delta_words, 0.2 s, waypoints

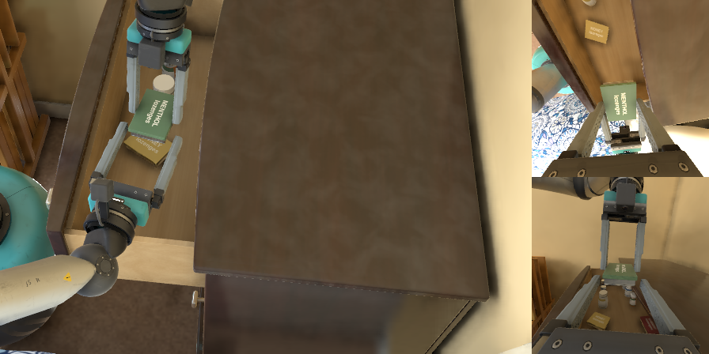R -104 836 615, 24 0 97, 97 2 -24, 74. L -96 812 652, -6 97 -25, 97 0 -25, 57. Camera 1112, 7 83 55, 100 -9 0

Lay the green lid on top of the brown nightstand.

R right 3 away 13 tipnear 1 tipright 1 close 40 L right 0 ccw 1 close 10
